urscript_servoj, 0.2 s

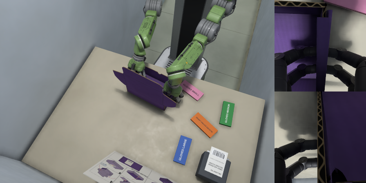R joints -19 -14 52 67 18 -91 -45, 582 -63 24, 50 1 -87, -2 100 0, 6, tips 18 -8 124, 18 14 125, -18 14 126, -18 -8 125. L joints -3 0 63 37 41 -120 -45, 563 175 18, 4 0 -100, -2 100 0, 4, tips 18 10 129, 18 -10 130, -18 -10 130, -18 10 130. Torso joints 683. Base. Camera 1049 354 1080, -35 -30 -88, -54 84 -7
servoj([-0.3359, -0.2411, 0.9112, 1.1680, 0.3155, -1.5941, -0.7877]) # right
rq_move(242) # right
set_thumb([0.018, -0.008, 0.124]) # right
set_index([0.018, 0.014, 0.125]) # right
set_middle([-0.018, 0.014, 0.126]) # right
set_ring([-0.018, -0.008, 0.125]) # right
servoj([-0.0469, -0.0061, 1.1008, 0.6418, 0.7148, -2.0939, -0.7906]) # left
rq_move(246) # left
set_thumb([0.018, 0.010, 0.129]) # left
set_index([0.018, -0.010, 0.130]) # left
set_middle([-0.018, -0.010, 0.130]) # left
set_ring([-0.018, 0.010, 0.130]) # left
set_torso([0.683])
set_base([0.000, 0.000, 0.0000])

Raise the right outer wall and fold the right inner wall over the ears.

servoj([-0.3359, -0.2407, 0.9086, 1.1671, 0.3149, -1.5910, -0.7926]) # right
rq_move(255) # right
set_thumb([0.018, -0.004, 0.124]) # right
set_index([0.018, 0.007, 0.122]) # right
set_middle([-0.018, 0.000, 0.120]) # right
set_ring([-0.018, 0.004, 0.120]) # right
servoj([-0.0474, -0.0063, 1.1007, 0.6428, 0.7118, -2.0931, -0.7892]) # left
rq_move(255) # left
set_thumb([0.018, 0.003, 0.125]) # left
set_index([0.019, 0.001, 0.123]) # left
set_middle([-0.018, 0.001, 0.123]) # left
set_ring([-0.018, -0.002, 0.122]) # left
set_base([0.000, 0.000, -0.0002])
